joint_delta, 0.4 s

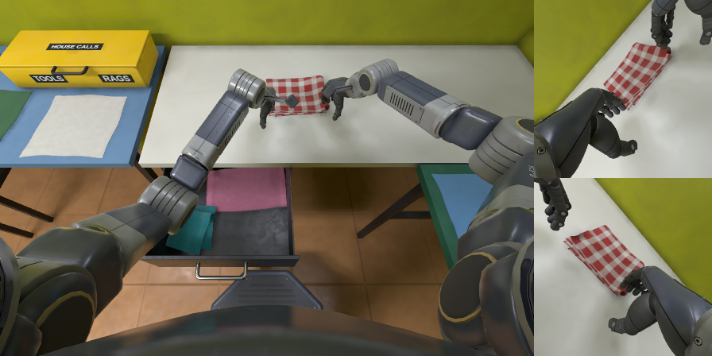R joints 35 72 -96 55 73 -38 8, 671 -209 848, 0 0 -100, 95 30 0, 60, tips 15 9 125, 21 84 125, 4 84 125, -13 85 122, -28 87 110. L joints -7 44 -26 59 8 -63 16, 635 -1 851, 1 0 -100, -96 27 -1, 60, tips 15 -9 124, 21 -84 125, 4 -84 125, -12 -85 122, -27 -87 109. Torso joints 603. Base. Head 0 62. Camera 99 -1 1444, 47 0 -88, 0 -100 0

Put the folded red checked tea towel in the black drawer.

R462492505468487506519501t500500500i500500500m500500500r500500500l500500500 L453587511328528577487501t500501500i500500500m500500500r500500500 B500500500 E500500
